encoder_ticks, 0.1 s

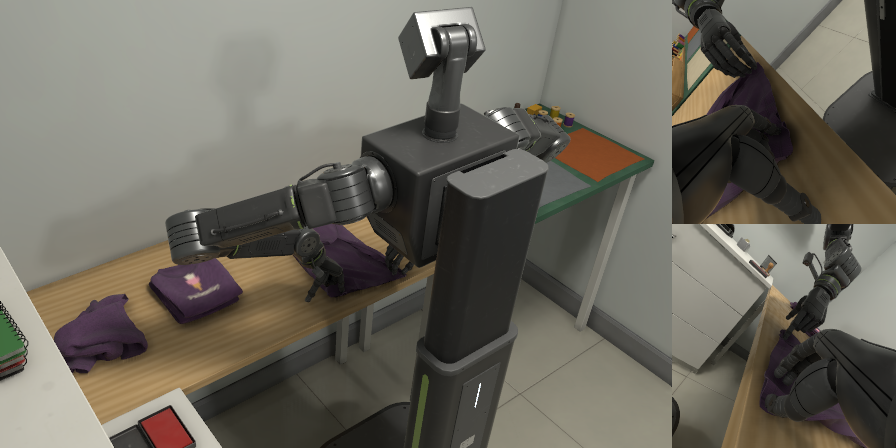R joints 32 66 -100 126 26 -1 1, 211 -88 19, 6 37 -93, 15 91 37, 20, tips 13 23 104, 17 56 106, 4 56 105, -10 56 102, -23 58 91. L joints 61 56 -115 132 43 -42 -3, 241 122 22, 1 17 -99, 3 99 17, 61, tips 13 11 103, 13 -90 103, 5 -37 63, -8 -34 56, -18 -32 50. Torso joints 761. Base. Camera -800 892 1181, 64 -49 -59, -59 -81 3
2418,2803,906,3482,2344,2032,2055,20,13,23,104,17,56,106,4,56,105,-10,56,102,-23,58,91,2743,2687,740,3554,2542,1574,2014,61,13,11,103,13,-90,103,5,-37,63,-8,-34,56,-18,-32,50,761,0,0,2048

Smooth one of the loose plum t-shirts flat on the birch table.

2416,2797,903,3468,2343,2040,2053,42,13,1,106,17,56,106,4,56,105,-10,56,102,-23,59,91,2737,2672,747,3555,2533,1563,2030,62,13,11,103,14,-94,100,5,-36,64,-8,-34,56,-18,-32,50,761,0,0,2048
